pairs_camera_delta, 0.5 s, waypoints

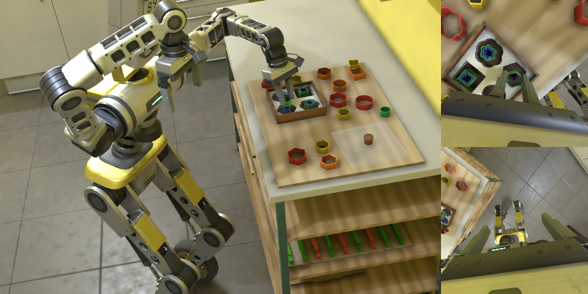R -89 -128 1509, 11 77 62, -52 58 -62, 110. L 218 -161 2036, 27 85 44, -77 47 -44, 29. Base. Camera 1247, -11 -77 -62

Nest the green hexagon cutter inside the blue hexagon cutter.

R: position x=+0 y=+0 z=+0 | L: position x=+1 y=+8 z=+6 rotation rx=-0.3 ry=+0.4 rz=+0.4 grip=-3
